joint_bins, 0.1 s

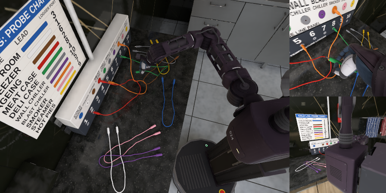R joints 78 91 -75 109 66 -80 124, 435 -460 139, 42 30 -86, -3 -94 -35, 1, tips 15 29 90, 16 47 92, 5 38 53, -8 35 47, -18 35 43. Torso joints 729. Base. Camera 480 128 903, -5 -49 -87, -99 16 -3

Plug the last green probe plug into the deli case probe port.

129 125 130 123 133 125 129 0 128 128 128 128 128 128 128 128 128 128 128 128 128 128 128 128 128 128 128
